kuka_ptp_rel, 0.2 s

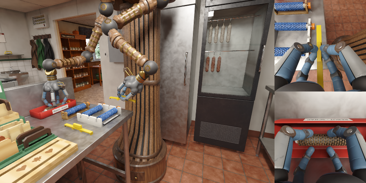R joints 75 27 -84 87 27 -90 56, 591 -390 42, 0 0 -100, 67 -74 0, 61, tips 0 -40 179, 39 0 178, 0 41 178, -40 1 178. L joints -46 66 135 102 -46 -103 -40, 459 83 111, -7 -73 -68, -75 -41 52, 9, tips 0 12 176, 15 -6 175, 5 -16 174, -10 3 175. Torso joints 664. Base. Camera 1252 544 390, -88 -39 -26, -40 92 -3

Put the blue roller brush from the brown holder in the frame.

R: PTP_REL {A1 0.59, A2 0.48, A3 -0.42, A4 4.11, A5 0.56, A6 -3.52, A7 1.69}
R: GRIP(62.6)
R: SET_index({index_x 1.2, index_y 0.1, index_z 0.0})
L: PTP_REL {A1 0.04, A2 -0.07, A3 0.02, A4 -0.12, A5 0.03, A6 0.05, A7 0.01}
L: GRIP(0.0)
